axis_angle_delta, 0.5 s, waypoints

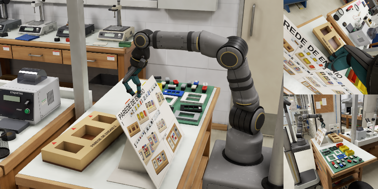R 462 44 256, -38 -1 -93, 92 2 -38, 0, tips 13 32 104, 19 42 106, 3 43 105. Base. Camera 12 1274 793, 31 -87 -38, -94 -33 0

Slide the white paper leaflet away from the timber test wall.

position: -1.4 0.0 0.3; rotation: -0.43 -0.90 0.08 0.5; thumb: 0.1 1.4 -0.5; index: -0.2 -1.0 -0.4; middle: 0.0 -0.4 -0.2
base: 0.0 0.0 0.0
